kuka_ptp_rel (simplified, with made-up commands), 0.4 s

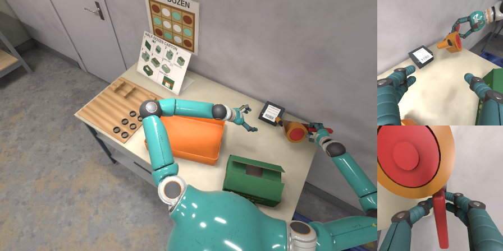R joints 74 82 -48 100 60 -37 39, 693 -309 156, 81 23 -54, 55 7 84, 16, tips 0 -18 146, 12 14 146, -12 16 146. L joints 131 71 -99 114 -100 24 -63, 573 14 237, 50 -66 -57, -83 -55 -9, 95, tips 0 57 145, 12 -56 146, -12 -56 146. Torso joints 404. Base. Camera -134 79 1117, 52 21 -83, 36 -93 -1

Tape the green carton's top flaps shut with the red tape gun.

R: PTP_REL {A1 -0.67, A2 0.75, A3 -1.88, A4 2.15, A5 -13.18, A6 1.53, A7 -8.94}
R: GRIP(0.9)
L: GRIP(95.6)
